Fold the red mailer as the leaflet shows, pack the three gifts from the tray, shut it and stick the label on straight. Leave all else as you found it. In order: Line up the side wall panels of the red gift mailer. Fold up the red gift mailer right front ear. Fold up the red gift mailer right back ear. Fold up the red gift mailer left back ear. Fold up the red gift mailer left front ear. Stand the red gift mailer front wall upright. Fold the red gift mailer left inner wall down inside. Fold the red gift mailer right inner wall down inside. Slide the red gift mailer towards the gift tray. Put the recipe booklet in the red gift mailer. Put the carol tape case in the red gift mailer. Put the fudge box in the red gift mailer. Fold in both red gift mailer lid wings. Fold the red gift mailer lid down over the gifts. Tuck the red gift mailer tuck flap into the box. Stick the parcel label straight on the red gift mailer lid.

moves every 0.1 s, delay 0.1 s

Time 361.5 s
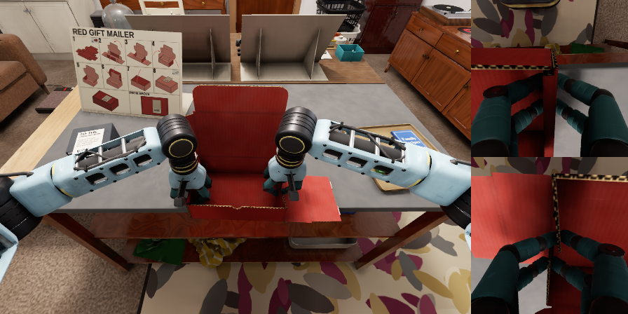C548 R531620332506599511400506499000t518503625i519517628m481507625r481493625e596571292 L471625326500600500400500503004t519510627i519490628m481490628r481510627e405578289 E500549

R501503500t500500498i500505500m500503500r500497500 Lt500503500i500497500m500497500r500503500
Rt500497498i500506500m500505500r500496500 L501503499
R500500499t500473505i500520502m500522505r500478504 L501501499
R500497499t501462506i500528502m500530505r500470505 L500496499
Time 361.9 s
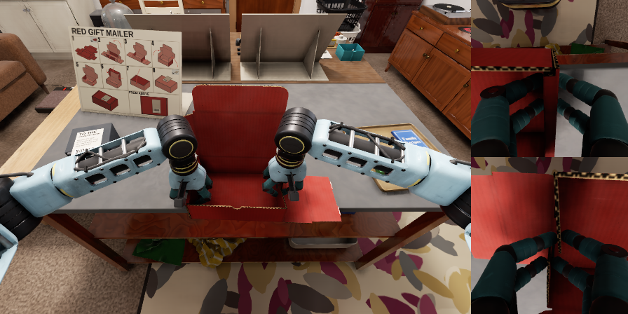C549 R531621331507599510400507499006t518500624i519523628m481511625r481489626e596571291 L471626326500600500400500504010t519513628i519487628m481487628r481513627e405578288 E500549

R500485499t501467505i500520502m500523504r500477504 L501483498
R502474498500501501500i500507501m500513502r500487502 L501468499
R510466495499501508500t500493501i500496500m500506501 L502455504r500499500
R521466491497501516500 L500452509e503470513
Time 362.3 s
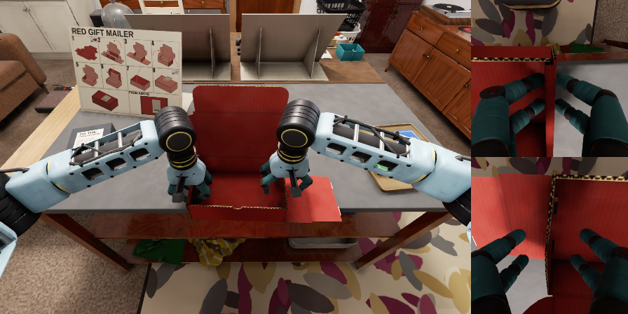C549 R531615331506599511400506500064t519463631i519544631m481536631r481463631e596570291 L472619325500600500400500504010t519513628i519487628m481487628r481513627e405577289 E500549

R537475485495500529500 L493464513t500501501i500498501m500498501r500501501e499471509
R549486480493500539500t500499500r500499500 L485481514t500502501i500497501m500497501r500502501e494478503
R556500477494501545500 L486499510t500505502i500495502m500495502r500505502
R556511476496502546500 L491509505t500505502i500495502m500495502r500506502
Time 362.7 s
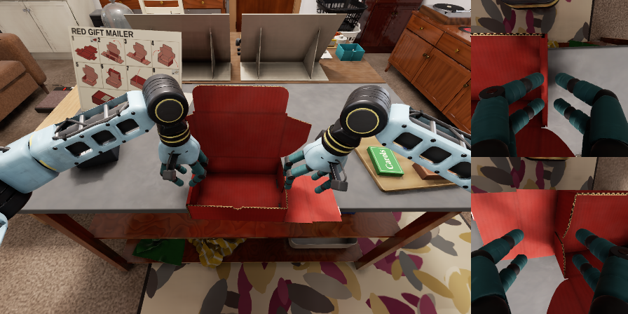C549 R543606325471596504404471500062t519461631i519539631m481539631r481462631e612567277 L469607330500600500400500504013t519515629i519485629m481485628r481514628e404568292 E500549

R551525478499503543500 L497514501t500505502i500495502m500495502r500506502
R547536481501504539500 L498514500r500504502
R545545483503505536500 L499511500
R544548483503505534500 L499510500i500498501m500498501
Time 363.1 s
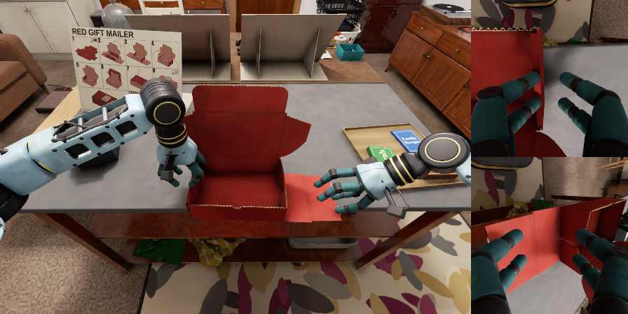C549 R559614318428570503430428503062t519461631i519539631m481539631r481461631e626560249 L467610331500600500400500504023t519520631i519481630m481481630r481520630e403569292 E500549

R538543486503505530500 L499510500i500497501m500497501
R530535488503504525500 L498510500i500496502
R523532489502502521500r500488501e495528503 Lm500496502
R520532490502502521500e491542500 Li500495502m500495502
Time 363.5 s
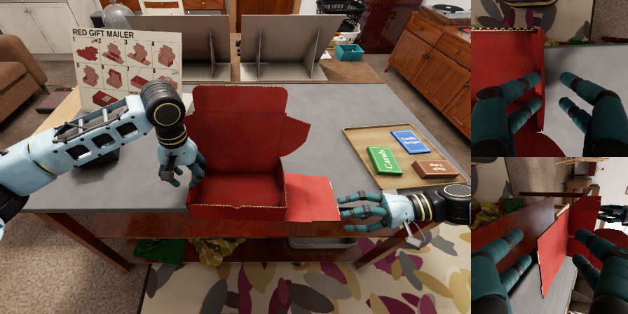C548 R571628314409540510460408503062t519461631i519539631m481539631r481465631e626562246 L467610332501600500400501504023t519520631i519482629m481482630r481521631e403569292 E500549

R518539490502502523500r500497500e483559500 Li500495503m500495503
R511545492502503523500e473570502 Li500494503m500494503
R499546495502502521500e465570507 Li500494503
R491538498502501515500e466555509 Li500494503m500494503
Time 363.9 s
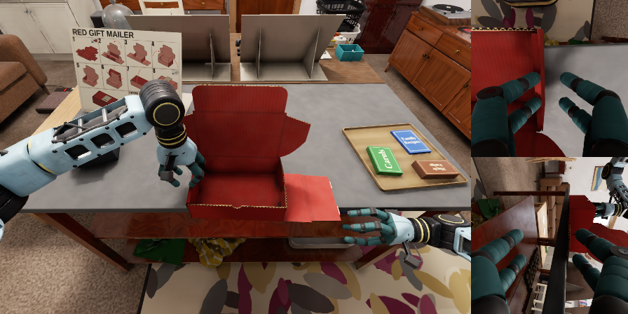C548 R577640311402514513486401501062t519461631i519539631m481539631r481461631e620581247 L467610332501600500400501504023t519520631i519481630m481481630r481521631e403569292 E500549

R490524499501500508500 Li500493503m500493503
hold
Li500493503
Li500493503m500493502
